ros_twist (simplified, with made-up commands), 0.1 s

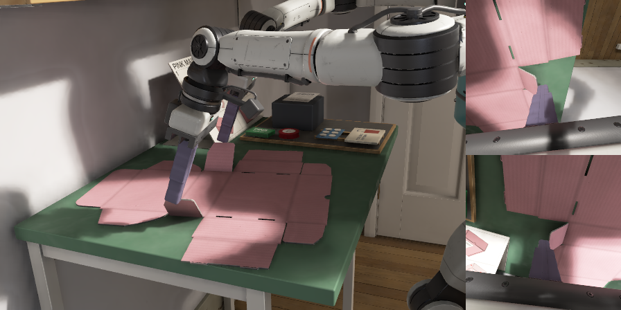R 617 -164 869, 34 -6 -94, 15 99 -1, 0. L 666 165 869, 34 -3 -94, 14 99 2, 0. Camera 481 904 1200, 10 -94 -33, -99 -9 -5

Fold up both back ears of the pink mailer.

right_twist: {linear: {x: 0.012, y: 0.099, z: 0.000}, angular: {x: 0.00, y: 0.00, z: 0.00}}
right_gripper: {position: 0.000}
left_twist: {linear: {x: -0.014, y: -0.095, z: -0.005}, angular: {x: 0.00, y: 0.00, z: 0.00}}
left_gripper: {position: 0.000}
